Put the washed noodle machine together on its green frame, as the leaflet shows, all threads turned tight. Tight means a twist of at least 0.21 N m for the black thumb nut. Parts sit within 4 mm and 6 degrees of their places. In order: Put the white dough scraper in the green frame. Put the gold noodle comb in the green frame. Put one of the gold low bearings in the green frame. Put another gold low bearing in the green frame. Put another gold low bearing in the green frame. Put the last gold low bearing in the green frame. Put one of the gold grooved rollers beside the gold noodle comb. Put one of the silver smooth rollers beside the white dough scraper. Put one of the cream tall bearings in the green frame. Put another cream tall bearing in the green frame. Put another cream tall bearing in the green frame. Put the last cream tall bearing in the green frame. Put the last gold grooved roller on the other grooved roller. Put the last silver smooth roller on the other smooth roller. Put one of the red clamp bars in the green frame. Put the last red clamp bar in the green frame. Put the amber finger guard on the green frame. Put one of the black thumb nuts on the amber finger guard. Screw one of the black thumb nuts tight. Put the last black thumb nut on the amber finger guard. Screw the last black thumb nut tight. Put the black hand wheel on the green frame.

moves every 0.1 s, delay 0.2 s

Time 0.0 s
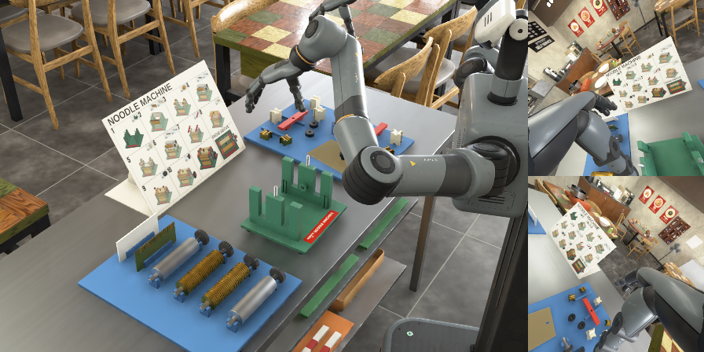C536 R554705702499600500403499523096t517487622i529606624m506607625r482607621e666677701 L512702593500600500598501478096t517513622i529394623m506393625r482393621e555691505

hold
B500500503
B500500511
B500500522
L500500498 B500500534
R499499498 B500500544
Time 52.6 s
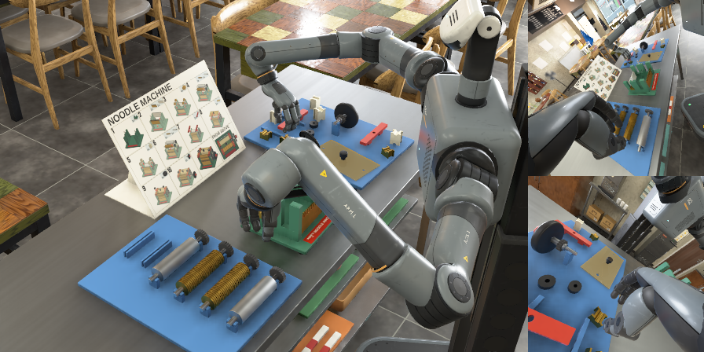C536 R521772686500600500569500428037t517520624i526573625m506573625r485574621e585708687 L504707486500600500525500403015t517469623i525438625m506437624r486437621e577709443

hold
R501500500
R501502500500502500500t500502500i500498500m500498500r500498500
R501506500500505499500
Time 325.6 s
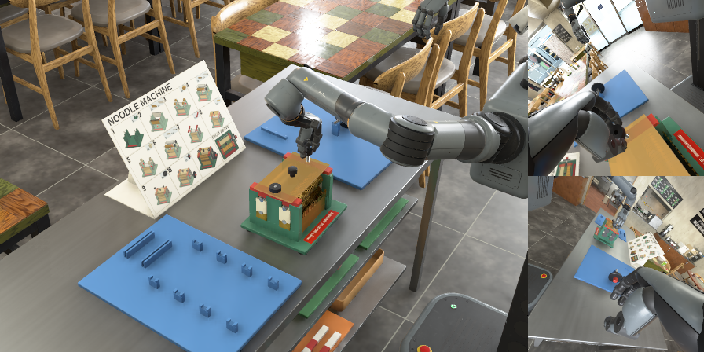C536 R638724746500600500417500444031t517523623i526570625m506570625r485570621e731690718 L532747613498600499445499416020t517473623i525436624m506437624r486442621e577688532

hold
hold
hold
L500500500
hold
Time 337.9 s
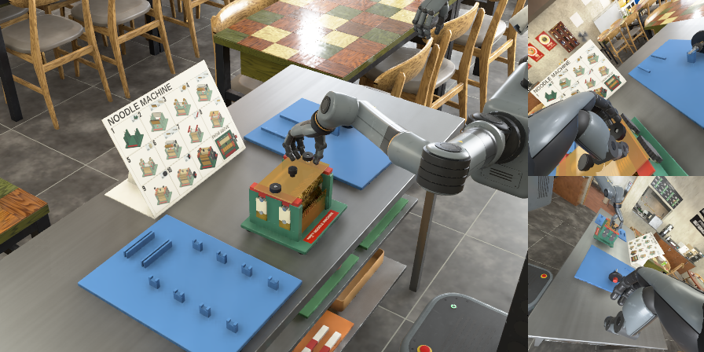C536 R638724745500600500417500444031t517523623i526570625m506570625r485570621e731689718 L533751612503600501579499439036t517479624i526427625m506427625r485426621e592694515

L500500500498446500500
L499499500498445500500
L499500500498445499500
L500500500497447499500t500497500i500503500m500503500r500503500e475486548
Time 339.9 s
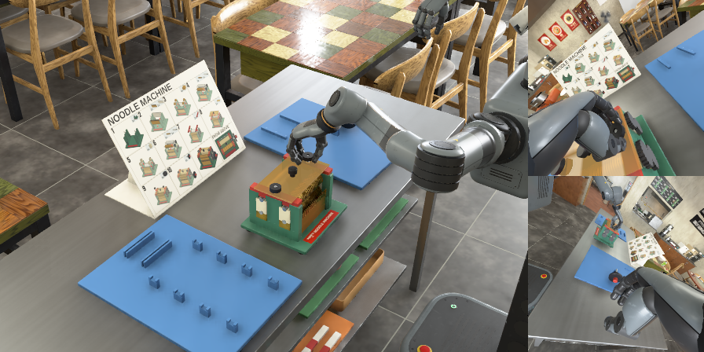C536 R638724745500600500417500444031t517523623i526570625m506570625r485570621e731690718 L533752612502600501585499447020t517471623i525434624m506435624r486439621e591694516

L499501499500543501500t501487497i499509498
L499501499500543501500t501488497m500504499
L499501500501544501500
L500501500501546501500t501489497i499509498m500505498e476489526
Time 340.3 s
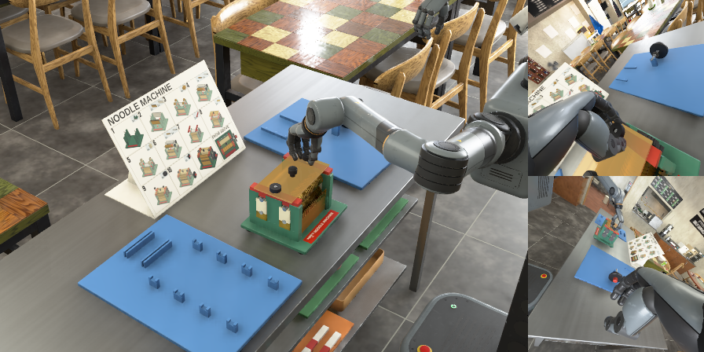C536 R638724746500600500417500444031t517523623i526570625m506570625r485570621e731690718 L533752612501600500534500406021t516471623i525433624m506434624r486439621e590693516

L500501500501551500500t501491498i499508498m500504498
L500500500500555501500
L500500500501555501500m500505498
L500500500501555500500t501490498
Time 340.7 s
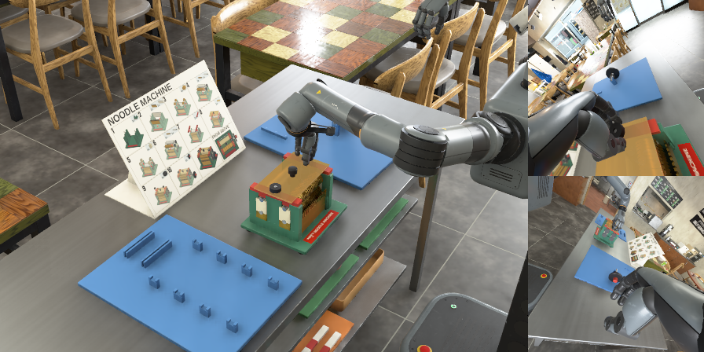C536 R638724745500600500417500444031t517523623i526570625m506570625r485570621e731690718 L533752612500600501465501406021t516471623i525433625m506434624r486439621e580689527

L500500500500554500500t500489497
L500500500500550501500e483501537
L501500499500541501500t500490497
L501500499500528500500
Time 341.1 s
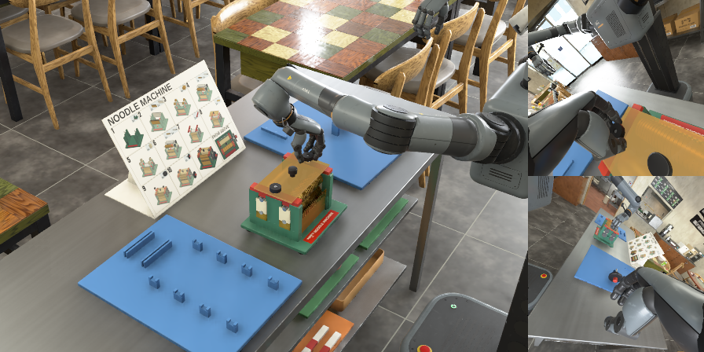C536 R638724746500600500417500444031t517523623i526570625m506570625r485570621e731690718 L533752612500600501407501463021t517472623i525434625m506434624r486439621e569689545

L500500499500513500500
L500500499500504500500t502487497
Lm500505498
hold
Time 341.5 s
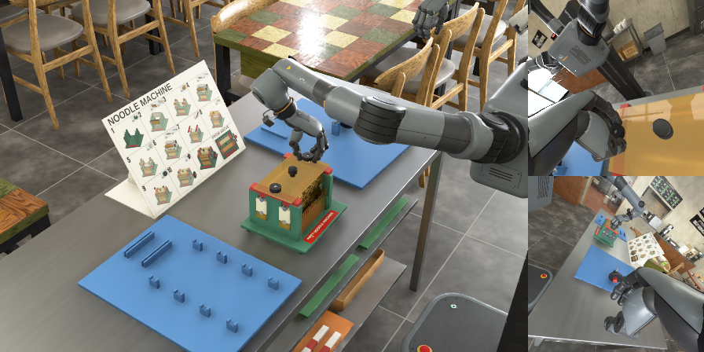C536 R638724746500600500417500444031t517523623i526570625m506570625r485570621e731690718 L533752613500600502400500506021t516472623i525434625m506434624r486439621e565690553

Lt501492498i500505499m500503499
L500498500t500499500i500501500m500501500
L500497500500493500500t500501500i500499500m500499500r500499500
L500497500500478500500t500502500i500499500m500498500r500498500e505496488
L500497500500463500500t500502500i500498500m500498500r500497500
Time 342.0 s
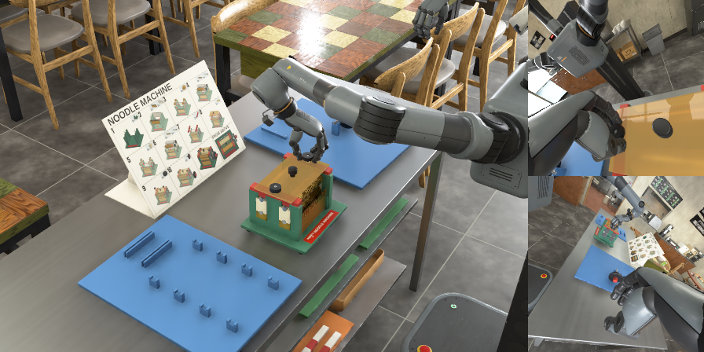C536 R638724746500600500417500444031t517523623i526570625m506570625r485570621e731690718 L533752613500600501400500506022t516473623i525434625m506434624r486439621e565690554

L500498500500453499500t500503500i500498500m500497500r500497500
L500500499500448499500t500505500i500495500m500495500r499492500e520498461
L500500500500446499500t501504500r499490500
L501499501500445499500
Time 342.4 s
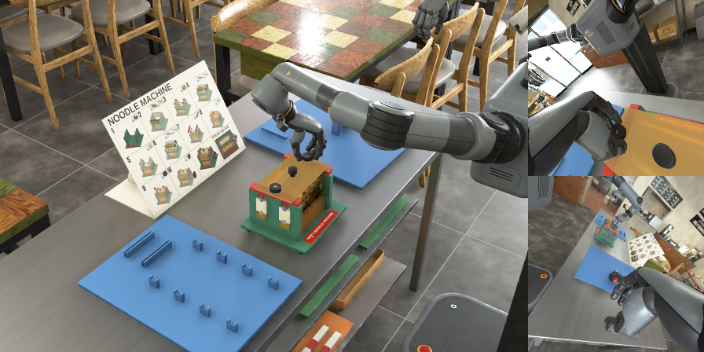C536 R638724746500600500417500444031t517523623i526570625m506570625r485570621e731689718 L532751613500600501409500458027t516475623i526431625m506431625r486436621e569689544

L501500500500445499500
L501500500500447500500
L501500500500452500500
L501499500500456500500
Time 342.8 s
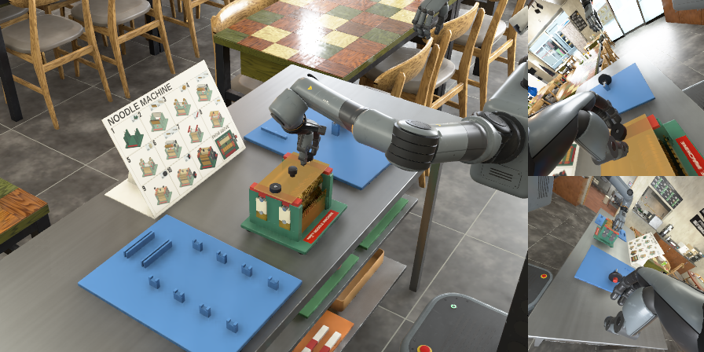C536 R638724745500600500417500444031t517523623i526570625m506570625r485570621e731689718 L532751612501600500470500404035t517479623i526427625m506427625r485427621e581690526

L501500500500457500500
L501500501500458500500
L501499501500458500500
L501499501500457501500
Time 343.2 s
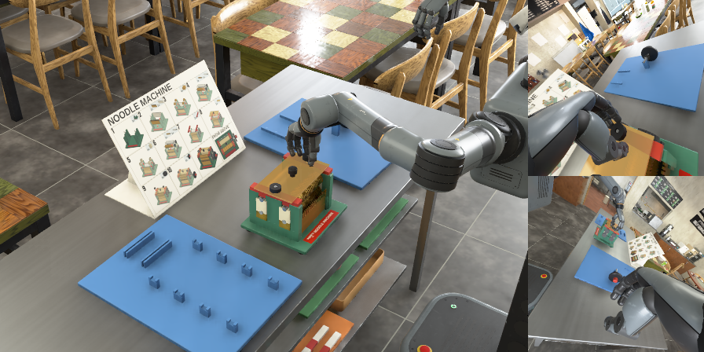C536 R638724745500600500417500444031t517523623i526570625m506570625r485570621e731689718 L532752612502600500539499408035t517479623i526427625m506427625r485426621e591694516

L500500501499455501500
L500501501499451500500
L500501501499448500500
L500500501499446500500e468487536
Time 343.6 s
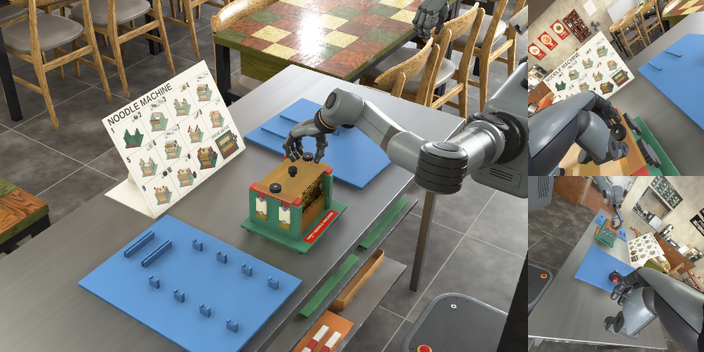C536 R638724745500600500417500444031t517523623i526570625m506570625r485570621e731689718 L533751612502600501588499452035t517479623i526427625m506427625r485426621e590694516

L500500500498446500500
L499498500497445500500
L500500500498446499500t500499500i500503499m500502500r500502500
L500501500498458499500t500495500i499506499m500505500r500506500
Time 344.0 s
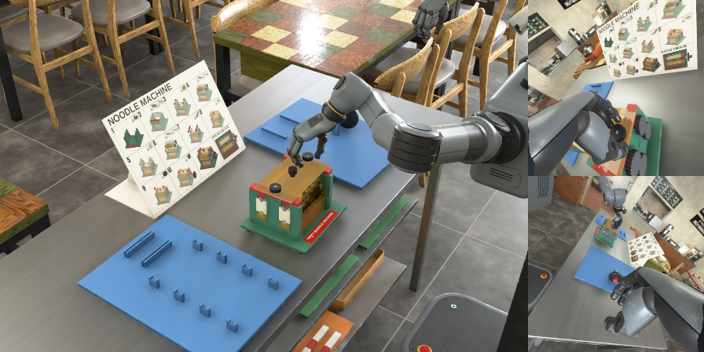C536 R638724745500600500417500444031t517523623i526570625m506570625r485570621e731690718 L533751612501600503595498530035t517479623i526427625m506427624r485426621e578689530

L500503500498472500500e490494526
L501503500499486500500i500504500m500505500r500506500
L501501500t500501500i500503500m500504500r500504500
L500501499500509500500t501499500i500499500m500499500r500504500
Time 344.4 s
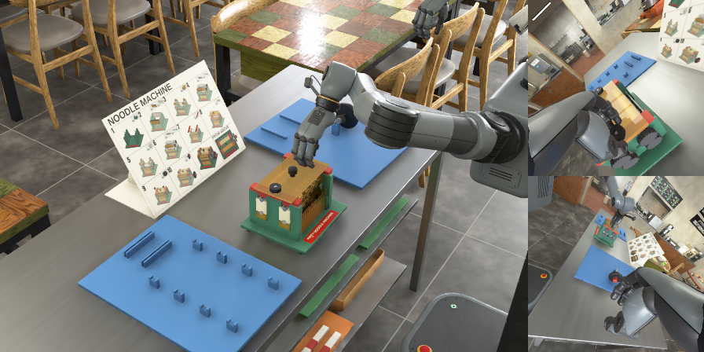C536 R638724746500600500417500444031t517523623i526570625m506570625r485570621e731690718 L532752613500600503558498581028t517476623i525432624m506431624r485431621e570686545

L500501500500523500500t501489498i500504499m500501499
L500501500500537500500t502477493i499510497m500504498
L500501500501548500500t503471489i499515495m500507497
L500501499501554500500t502473490i499513496
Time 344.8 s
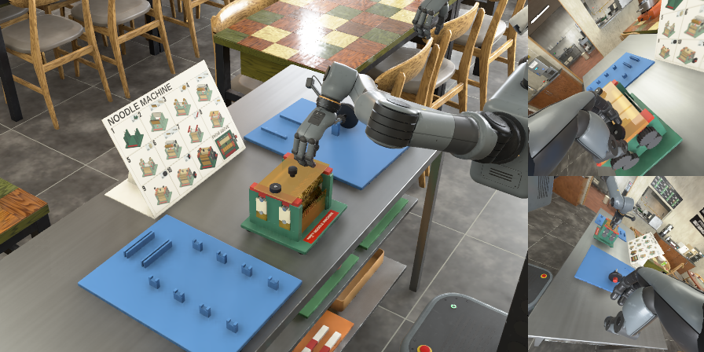C536 R638724746500600500417500444031t517523623i526570625m506570625r485570621e731690718 L533752613501600502568498573025t517475623i525433624m506433624r486436621e571686543

L500501498501555501500i499514496m500509497r500502500
L499500499501555501500t502475491
L499500499501555501500t502477492i499513496m500508498
L499500499502552501500t502479493i499511497m500507498
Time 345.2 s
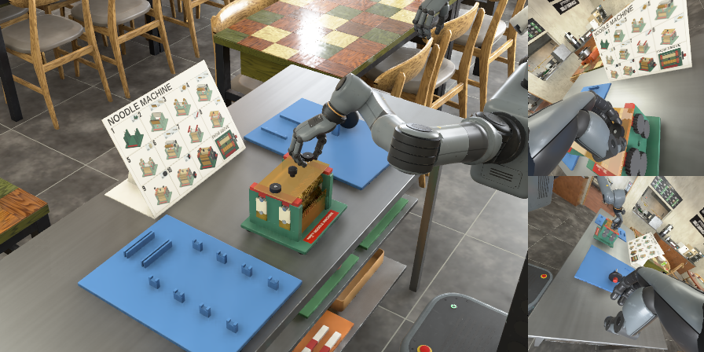C536 R639724745500600500417500444031t517523623i526570625m506570625r485570621e731690718 L533752613501600501600499505020t517471623i525435624m506434624r486437621e581691525

L499500499502547501500t501482494i499510497
L498500499501544501500t501484495i499509497m500506498
L498500499501543500500t501485496i499509498
L498500499501542500500t500488497i499507498m500505499
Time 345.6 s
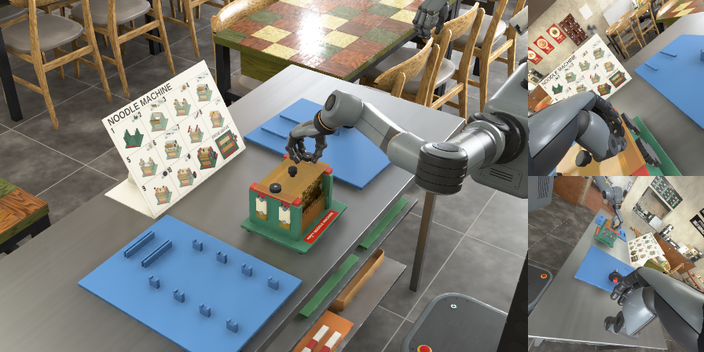C536 R638724745500600500417500444031t517523623i526570625m506570625r485570621e731690718 L533752613501600501575500434020t517471623i525435624m506434624r486438621e592694515

L498501499501542501500t500487497i499508498
L498501500501544501500
L498501500501546500500e475489526
L498500500501550500500t499487496
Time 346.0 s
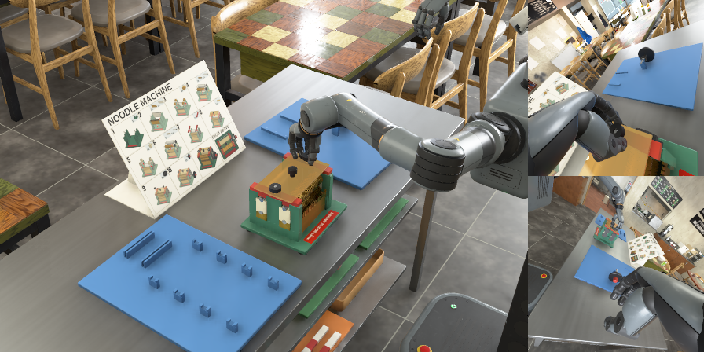C536 R639724746500600500417500444031t517523623i526570625m506570625r485570621e731690718 L533752612501600500520500402021t518471623i525434624m506434624r486438621e589693518

L499500501501553501500
L499500501501555501500t499488497e470494543
L499500501501555500500
L499500501501555500500e477499545
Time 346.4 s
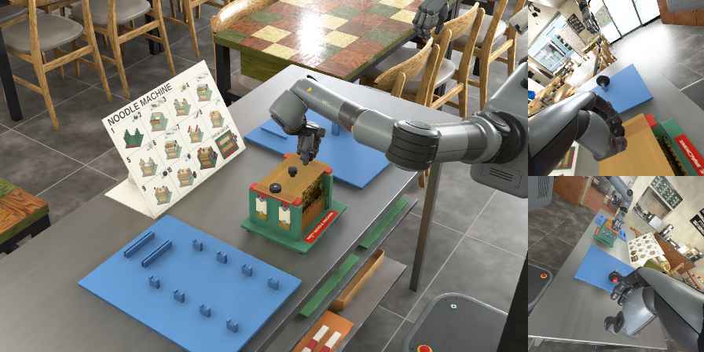C536 R638724745500600500417500444031t517523623i526570625m506570625r485570621e731690718 L533752612500600501449501414021t518471623i525434624m506434625r486438621e577689531

L500500501501552501500t499489497i499508498
L500500501500543501500t499490497
L500500501500531500500i500507498
L500500500500516500500
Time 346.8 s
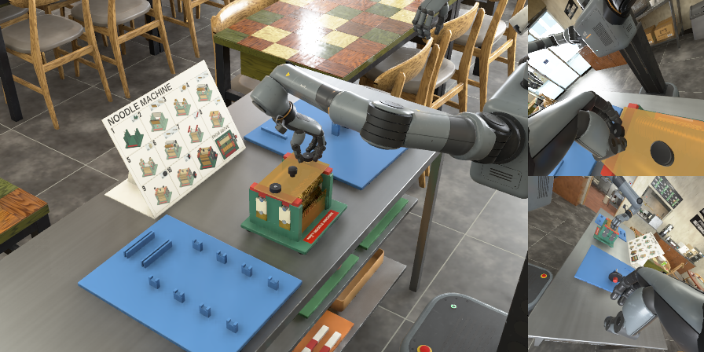C536 R638724746500600500417500444031t517523623i526570625m506570625r485570621e731690718 L533752612500600502402500478021t518471623i525434624m506433625r486438621e567689549

hold
hold
L500498501t500492498i500505499m500504498
L500497501500497499500t500498500i500501500m500501500
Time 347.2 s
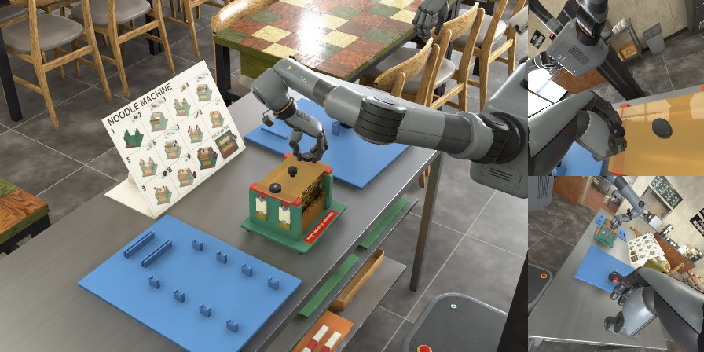C536 R638724746500600500417500444031t517523623i526570625m506570625r485570621e731690718 L533752612500600502400500506021t517472623i525434624m506434625r486438621e565689554

L500496501500484499500t500501500i500499500m500499500r500499500e504496493
L500497501500468500500t500501500i500499500m500499500r500498500e508495482
L501497501500455500500t500502500i500499500m500498500r500497500
L501499500499449499500t500503500i500499500m500497500r500497500
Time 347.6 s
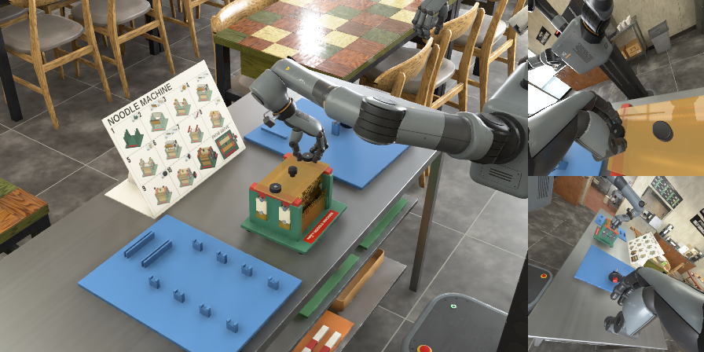C536 R638724746500600500417500444031t517523623i526570625m506570625r485570621e731690718 L532752612501600501400501495023t517473623i525433625m506432625r486438621e566689552

L500500499500446499500t500505500i500496500m500494500r499493500e523499458
L500500499500445499500t501505500m500496500r499491500
L501499499500446499500i500497500
L501500499500447499500t500501500
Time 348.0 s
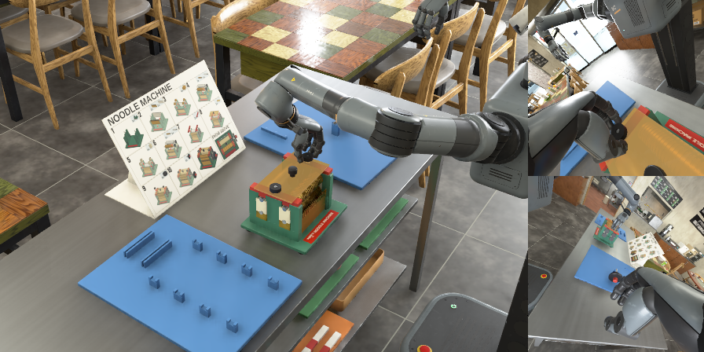C536 R638724746500600500417500444031t517523623i526570625m506570625r485570621e731690718 L532751613500600500430500429030t517476623i526430625m506429625r486434621e573688537

L501501500500450500500
L501501500500454500500
L501500500500457500500
L501500501500458500500
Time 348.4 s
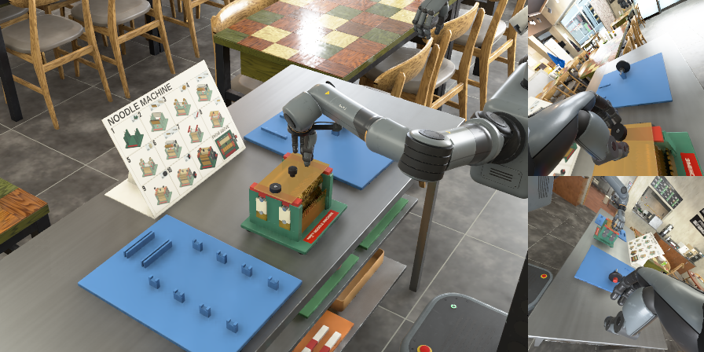C536 R638724745500600500417500444031t517523623i526570625m506570625r485570621e731690718 L532751612501600500502500400036t517479623i526428625m506427625r485427621e586692521

L501500501500458500500
L501500501499457500500
L501500500499456500500
L500500500499453500500
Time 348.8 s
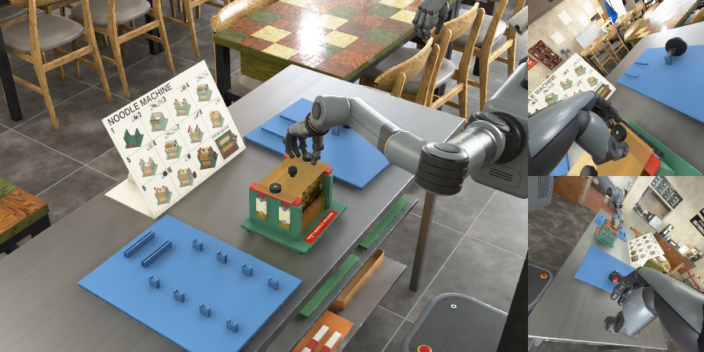C536 R638724745500600500417500444031t517523623i526570625m506570625r485570621e731690718 L532751613502600501563500422035t517479623i526427625m506427625r485426621e592694515

L500501500498449500500
L499501500498447500500e469487533
L499500500498446500500
L499499500497445500500
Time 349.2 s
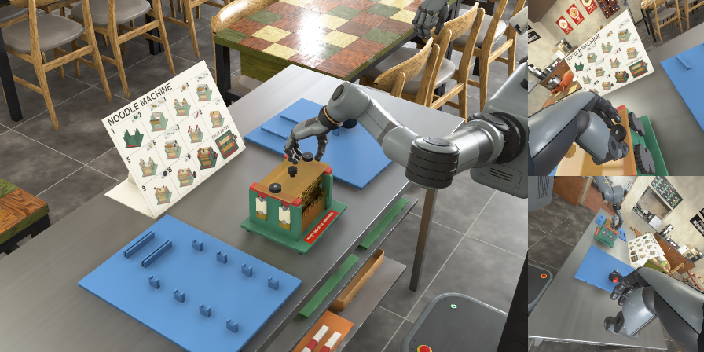C536 R638724745500600500417500444031t517523623i526570625m506570625r485570621e731690718 L533751613502600502599498483035t517479623i526427625m506427625r485426621e586693520

L500500500497445499500
L500500500498454500500t500495500i499505500m500506499r500505500e481489541
L501502500498468500500
L501502499498482500500i499506500m500506500r500505500
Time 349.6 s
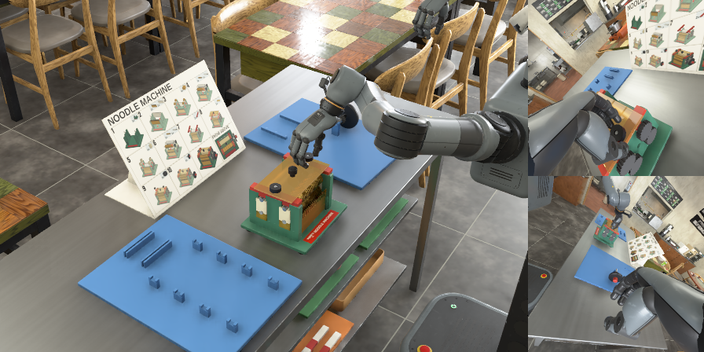C536 R638724746500600500417500444031t517523623i526570625m506570625r485570621e731689718 L532751613501600503579497562035t517479623i526427625m506427625r485426621e573687539

L501502499499493499500t500496500i500504500m500504500r500505500
L500502499500505499500t500499500i500503500
L500502499500519500500t501490498i500506498m500502499r501506500
L500502500500533500500t502480494i499512496m500504498
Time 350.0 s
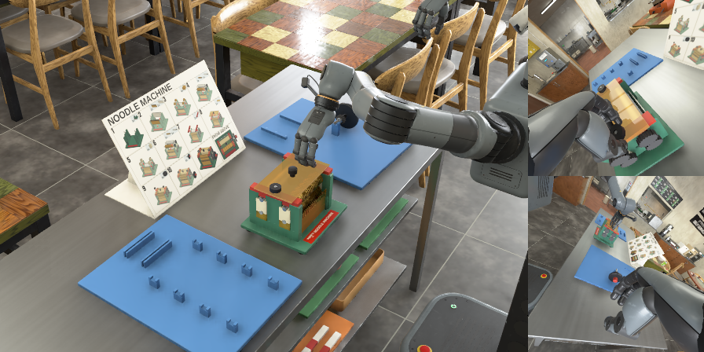C536 R638724746500600500417500444031t517523623i526570625m506570625r485570621e731689718 L532752613500600503555498583025t517475623i525433625m506434625r486432621e570685547

L500502500500546500500t502475492i499513496m500505498
L500501499501553500500t501478493
L500501499501555501500m500506498r500502500
L500501499501556501500t501480494
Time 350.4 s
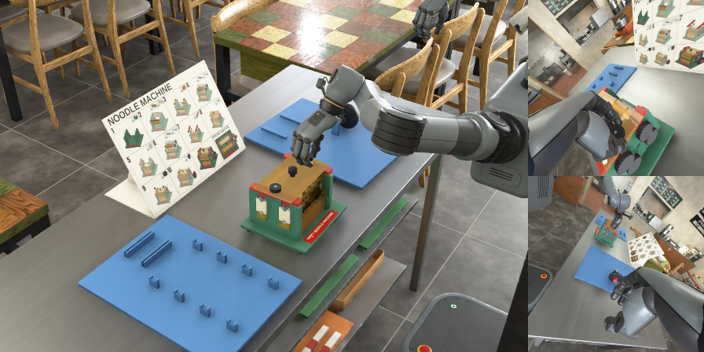C536 R638724746500600500417500444031t517523623i526570625m506570625r485570621e731689718 L532752613501600502586498550021t517472623i525435624m506435624r486438621e574688536

L500501499501556501500t501482494i499511497m500505498
L500501499501553501500t501484495i499510497
L499501499501548501500t501485496i499509498m500504499
L499501500501545501500t501487497
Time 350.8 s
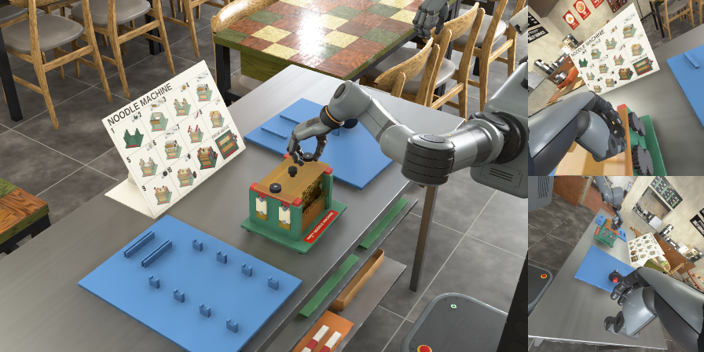C536 R638724745500600500417500444031t517523623i526570625m506570625r485570621e731689718 L533752613502600501595499470021t517472623i525435624m506435624r486440621e587693519

L499501499501544501500i499508498
L498501499501543501500t501488497
L498501499501543501500t500489497i499507498m500503499
L498501500500543501500t500493498i500505498m500502499
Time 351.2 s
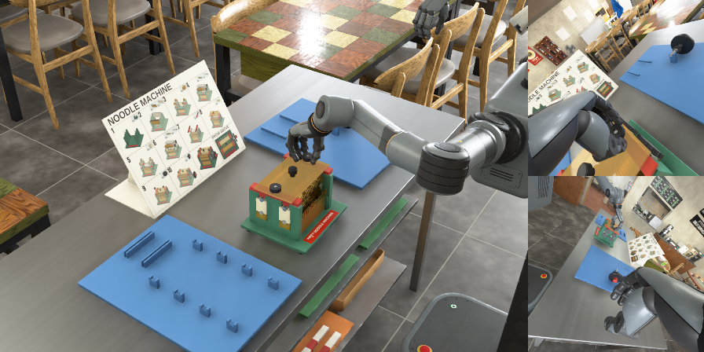C536 R638724745500600500417500444031t517523623i526570625m506570625r485570621e731690718 L533752613501600501554500416021t517472623i525435625m506435624r486440621e592694515

L498501500500544501500t499492498i500506498e477489524
L498501500501549500500t499490498i499507498m500503499
L498500500501553500500t499486497i499510498m500505499
L499500501501555501500t500484495i499512497m500506498
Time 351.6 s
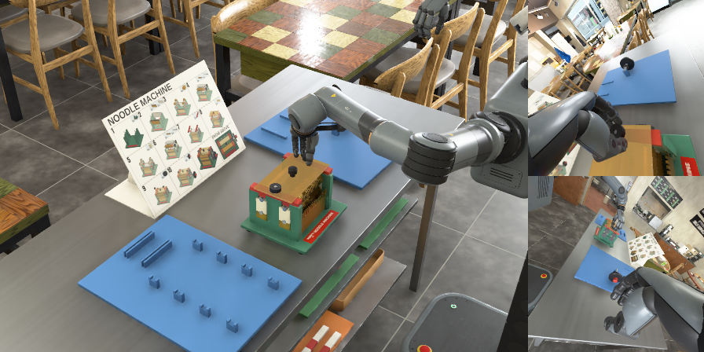C536 R639724745500600500417500444031t517523623i526570625m506570625r485570621e731689718 L533752612501600500492500400022t518472623i525434624m506434624r486440621e584691522

L499500501501556501500t500486496i499511497
L499500501501556500500t499489497i499508497m500504498e475499546
L499500501501554500500t499495499i500505499m500503499
L499500502501546501500t499494499i500506499
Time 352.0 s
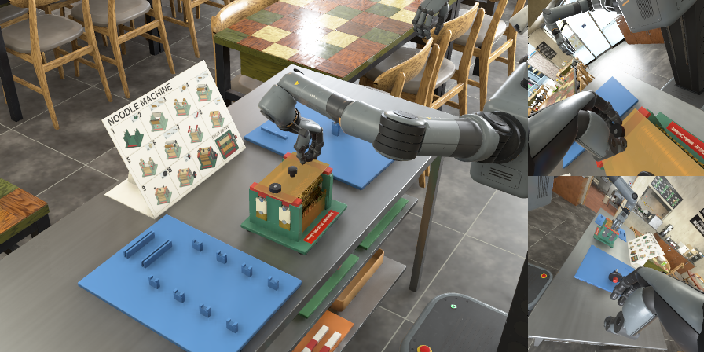C536 R638724745500600500417500444031t517523623i526570625m506570625r485570621e731689718 L533752612500600501422501437021t518471623i525434625m506434625r486440621e572688539

R500500500 L500500501500535501500t499492498i499508498m500504499e492500524
L500501500500520500500
L500501501i500507498
L500500501500502500500t499493498i500506498
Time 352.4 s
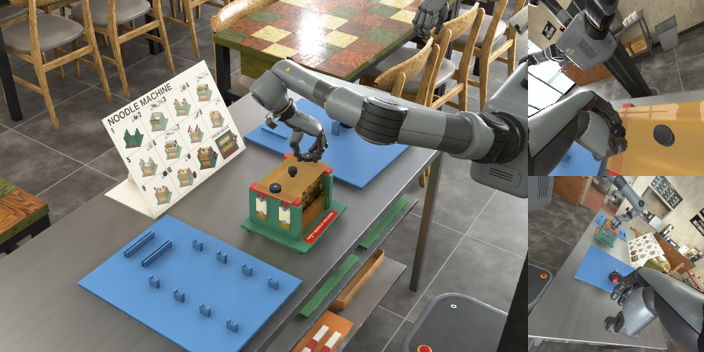C536 R638724745500600500417500444031t517523623i526570625m506570625r485570621e731690718 L533752612500600501400500500022t518472623i525434625m506434625r486440621e566689553

hold
Lt499494499i500505499m500502499
L500499501t500498500i500502500m500501500
L500497501t500501500i500499500m500499500
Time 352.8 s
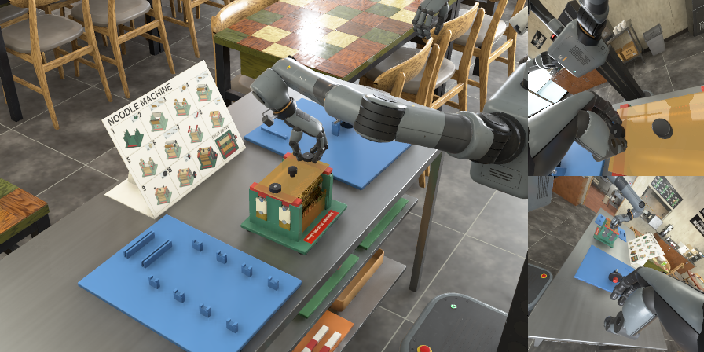C536 R638724745500600500417500444031t517523623i526570625m506570625r485570621e731690718 L533752612500600501400500506022t518472623i525434625m506434625r486440621e565689555

L500497501500498500500t500501500m500499500r500498500
L500497500500494500500t500502500i500499500m500498500r500497500
L500499500500476500500t500502500i500499500m500497500r500497500
L500500500500457500500t500505500i500495500m500494500r499494500e511497472
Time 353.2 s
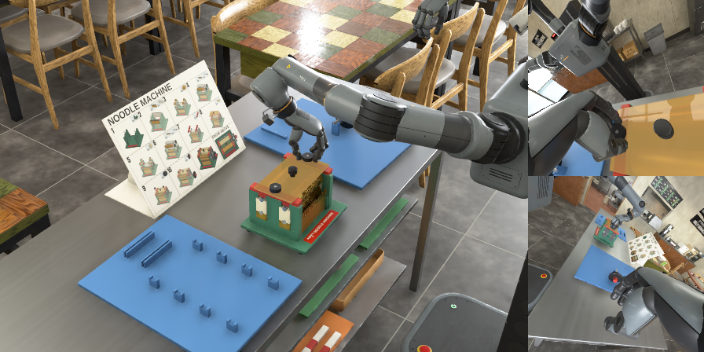C536 R638724746500600500417500444031t517523623i526570625m506570625r485570621e731690718 L533751613500600501400500504025t518474623i525432625m506433625r486439621e566688554

L500500498500448499500r499490500
L500500498500445499500r499490500
L500500499500445499500t499502500
L501500500500446499500r500498500
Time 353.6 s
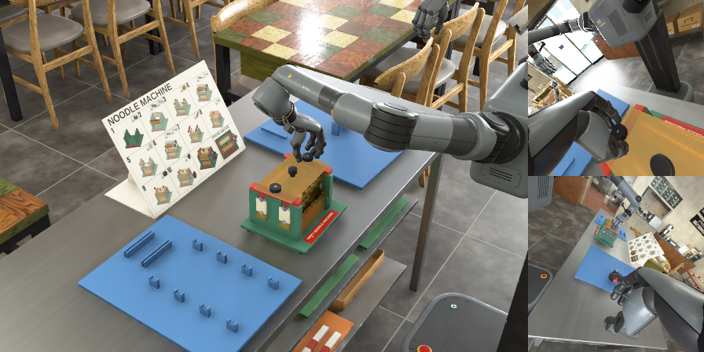C536 R638724746500600500417500444031t517523623i526570625m506570625r485570621e731690718 L532751613500600501418500443034t518478623i526427625m506427625r485431621e570688544

L501500500500447499500
L501500499500449500500
L500500499500453500500
L501500500500456500500
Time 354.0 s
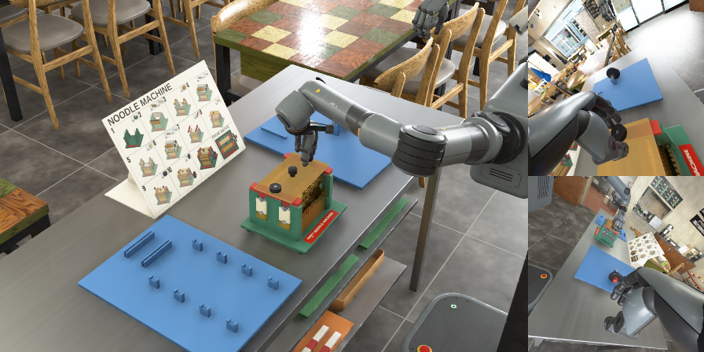C536 R638724746500600500417500444031t517523623i526570625m506570625r485570621e731690718 L532752613501600500485500401036t517480624i526427625m506427625r485427621e582690525

L501500501500458500500
L501499502500458500500
L501499501500458500500
L501500500500457500500
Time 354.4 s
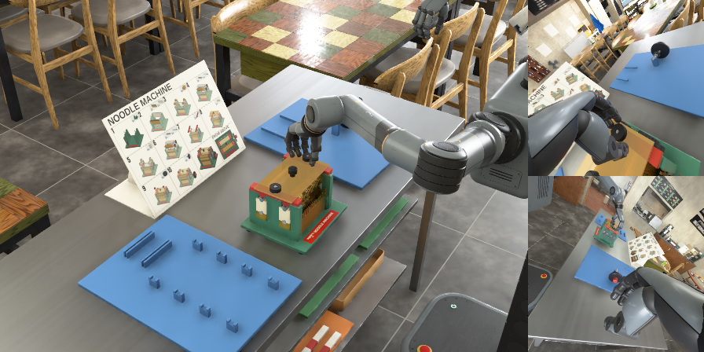C536 R638724745500600500417500444031t517523623i526570625m506570625r485570621e731690718 L532751612502600500550499413036t517480624i526427625m506427625r485427621e591694516

L500501500499454500500
L499501501499450500500
L500501501499447500500e471489529
L500500500498446500500
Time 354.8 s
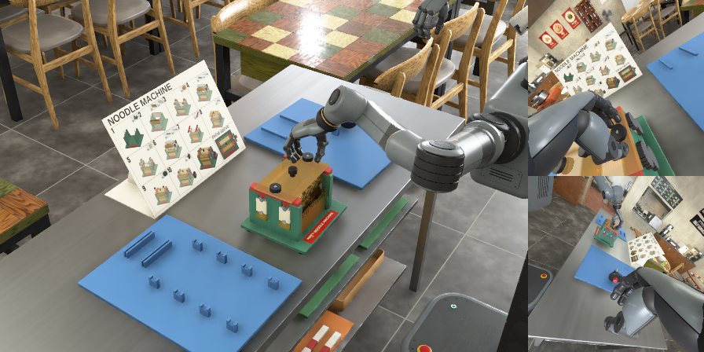C536 R638724745500600500417500444031t517523623i526570625m506570625r485570621e731690718 L533751612502600502594498465036t517480624i526427625m506427625r485427621e590694517

L499499500498446500500
L500501500498451499500t500495500i499506500m500505500r500505500e474486544
L500502500498465500500m500506499
L500502500498479500500t500495500i499507499m500506499r500506500
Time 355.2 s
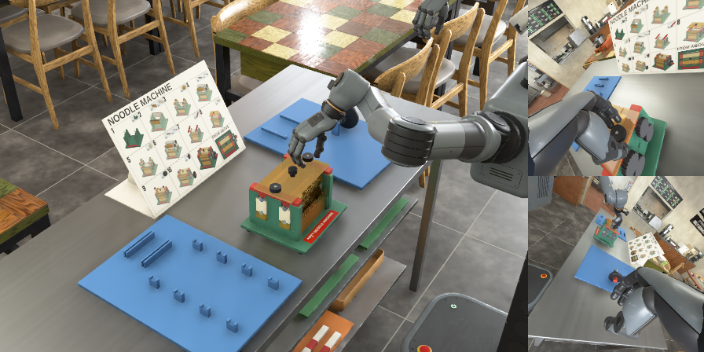C536 R638724746500600500417500444031t517523623i526570625m506570625r485570621e731689718 L532751613501600503590497543036t517480624i526427625m506427625r485427621e577689531

Lt500496500m500505500r500505500
L501502499499504500500t500496500i500503500
L501501499500521500500t501493498i500504499m500501499r500505500
L500501499501537500500t502482494i499510497m500503498
